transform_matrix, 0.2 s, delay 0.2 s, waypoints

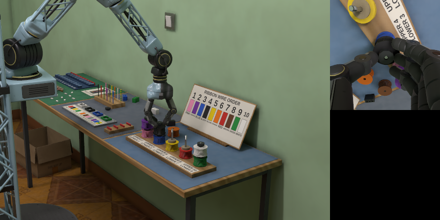R 557 -350 121, 0 0 -100, -89 46 -1, 28, tips 0 -25 175, 30 20 178, 0 27 178, -30 20 178. Base. Camera -384 -2140 821, 45 84 -31, 88 -47 1
matrix: -0.464 -0.886 0.004 0.557 -0.886 0.464 -0.005 -0.350 0.002 -0.006 -1.000 0.121; gripper: 0.028; thumb: 0.000 -0.025 0.175; index: 0.030 0.020 0.178; middle: 0.000 0.027 0.178; ring: -0.030 0.020 0.178
base: 0.000 0.000 0.000

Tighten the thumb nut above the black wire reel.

matrix: -0.625 -0.781 0.003 0.557 -0.781 0.625 -0.005 -0.350 0.002 -0.005 -1.000 0.121; gripper: 0.017; thumb: 0.000 -0.015 0.172; index: 0.030 0.015 0.176; middle: 0.000 0.019 0.176; ring: -0.030 0.015 0.176
base: 0.000 0.000 -0.001
